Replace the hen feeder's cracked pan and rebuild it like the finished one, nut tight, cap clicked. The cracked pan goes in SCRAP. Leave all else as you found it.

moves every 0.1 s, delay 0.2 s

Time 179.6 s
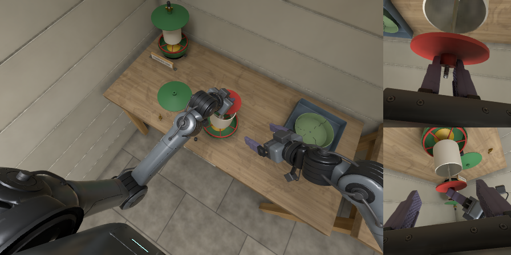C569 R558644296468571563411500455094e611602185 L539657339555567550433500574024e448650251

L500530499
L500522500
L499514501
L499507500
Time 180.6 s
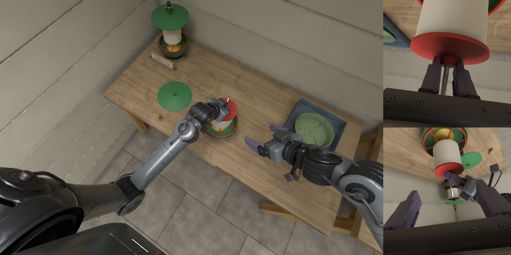C569 R558644296468571563411500455094e611602185 L539674339555567550433500574024e446651247

hold
hold
hold
L496495496
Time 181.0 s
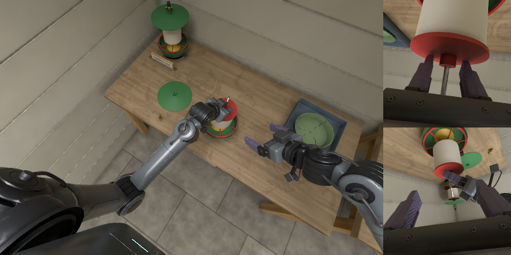C569 R558644296468571563411500455094e611602185 L539674339555567550433500574046e446651247

L489488490
L479484485
L468484484
L460494490
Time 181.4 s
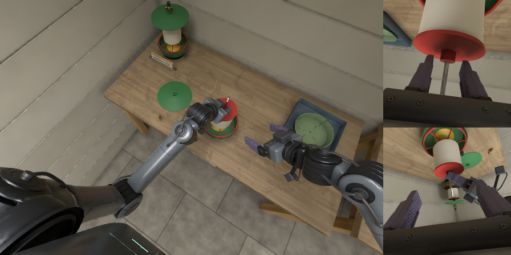C569 R558644296468571563411500455094e611602185 L535670336555567550433500574046e444652245

L456509498500499500500
L459524508
L468536516500499500500
L476543520500498500500
